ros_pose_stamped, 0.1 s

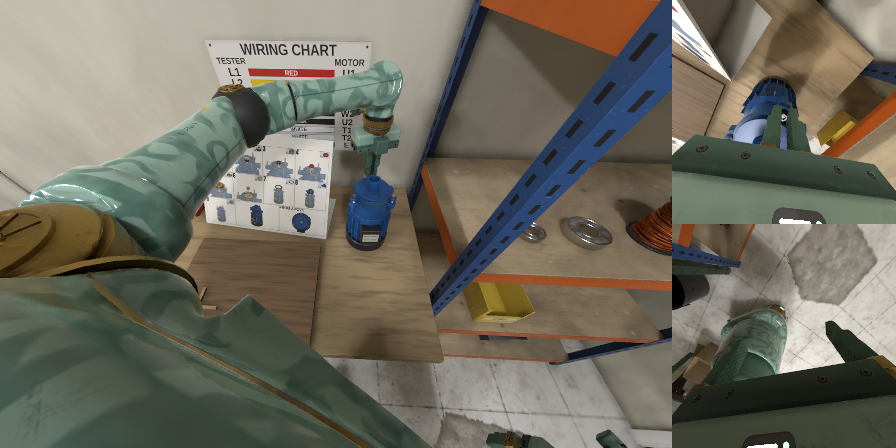R 258 -288 -13, 0 -1 -100, -12 -99 1, 110. L 591 270 214, 0 0 -100, 80 -59 0, 9. Base. Head 36 50. Camera 120 45 595, 52 38 -77, 59 -81 0
right_pose: {position: {x: 0.2580, y: -0.2879, z: -0.0129}, orientation: {x: 0.998, y: -0.059, z: -0.001, w: 0.004}}
right_gripper: {position: 0.1100}
left_pose: {position: {x: 0.5906, y: 0.2703, z: 0.2138}, orientation: {x: -0.893, y: -0.451, z: 0.001, w: 0.000}}
left_gripper: {position: 0.0092}
base: {forward: 0.0000, left: 0.0000, turn_left: 0.000}
head: {pan: 0.630, tilt: 0.873}

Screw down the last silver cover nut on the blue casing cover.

right_pose: {position: {x: 0.2578, y: -0.2880, z: -0.0129}, orientation: {x: 0.998, y: -0.059, z: -0.001, w: 0.004}}
left_pose: {position: {x: 0.5918, y: 0.2683, z: 0.2143}, orientation: {x: -0.977, y: -0.212, z: 0.001, w: 0.000}}
left_gripper: {position: 0.0001}
